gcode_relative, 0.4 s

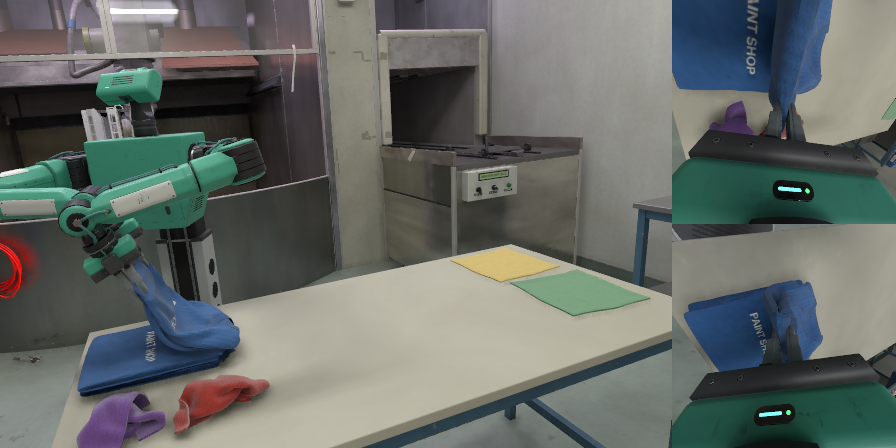R 393 90 1027, -18 39 -90, -37 82 43, 8. L 575 173 1026, -26 35 -90, -37 83 42, 7. Base. Camera 1521 706 1383, -97 -7 -23, -5 100 -7

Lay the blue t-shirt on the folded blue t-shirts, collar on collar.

T1 G91 G1 X12.1 Y-27.9 Z-33.8 A4.5 B2.2 C-0.3 S5.5
T2 G91 G1 X12.2 Y-28.1 Z-33.1 A4.6 B1.9 C0.3 S4.6
